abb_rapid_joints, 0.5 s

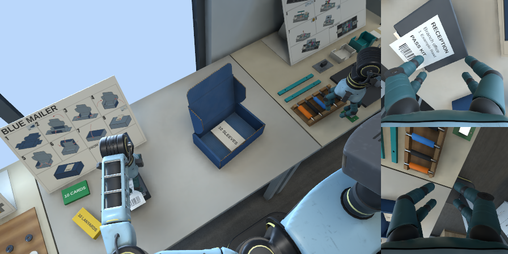R joints 112 97 -95 136 -80 102 20, 313 -338 942, 1 1 -100, -94 -35 -1, 34, tips 19 -25 131, 19 25 131, -19 25 131, -19 -25 131. L joints 94 68 -92 90 -88 92 -5, 492 389 889, -1 -1 -100, 89 -46 0, 74, tips 18 45 131, 19 -46 131, -19 -45 131, -19 45 131. Torso joints 604. Base. Camera 77 353 1752, 48 -22 -85, -51 -86 -6
T_ROB_R: MoveAbsJ [111.8,96.8,-95.1,136.3,-79.7,102.4,20.3], vmax, fine, tool0;
T_ROB_R: g_MoveTo 34.5;
T_ROB_R: Set_thumb [18.5,-25.4,131.2];
T_ROB_R: Set_index [18.6,25.3,131.4];
T_ROB_R: Set_middle [-18.6,25.4,130.8];
T_ROB_R: Set_ring [-18.6,-24.7,130.9];
T_ROB_L: MoveAbsJ [93.9,67.9,-91.9,89.8,-87.7,91.8,-5.2], vmax, fine, tool0;
T_ROB_L: g_MoveTo 74.4;
T_ROB_L: Set_thumb [18.5,44.9,130.8];
T_ROB_L: Set_index [18.6,-45.7,131.0];
T_ROB_L: Set_middle [-18.6,-45.1,131.2];
T_ROB_L: Set_ring [-18.6,44.8,131.1];
Set_torso [603.8];
Set_base [0.0,0.0,0.0];

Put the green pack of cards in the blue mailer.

T_ROB_R: MoveAbsJ [111.8,96.8,-95.0,136.4,-79.7,102.4,20.3], vmax, fine, tool0;
T_ROB_R: g_MoveTo 34.6;
T_ROB_R: Set_thumb [18.5,-25.8,131.0];
T_ROB_R: Set_index [18.6,25.8,131.4];
T_ROB_R: Set_middle [-18.6,25.4,130.7];
T_ROB_R: Set_ring [-18.6,-24.2,130.9];
T_ROB_L: MoveAbsJ [92.7,61.7,-91.0,64.1,-89.5,91.5,-3.8], vmax, fine, tool0;
T_ROB_L: g_MoveTo 74.7;
T_ROB_L: Set_thumb [18.5,44.7,130.8];
T_ROB_L: Set_middle [-18.6,-44.8,131.2];
T_ROB_L: Set_ring [-18.6,45.2,131.1];
Set_base [0.2,0.1,0.0];
